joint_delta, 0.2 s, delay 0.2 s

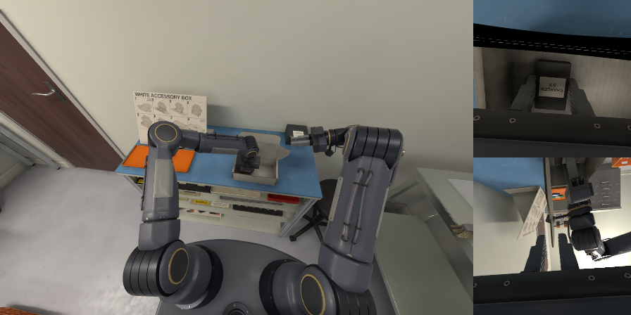R joints -3 53 -40 68 75 102 52, 578 -171 208, 3 95 -31, -100 3 0, 17. L joints 7 67 44 88 -78 63 68, 532 21 17, 18 0 -98, -3 -100 -1, 42. Torso joints 544. Base. Head 8 50. Camera 50 10 703, 63 9 -77, 14 -99 0

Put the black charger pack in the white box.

R500500500500500500500500 L499501499499500500500532 B500500500
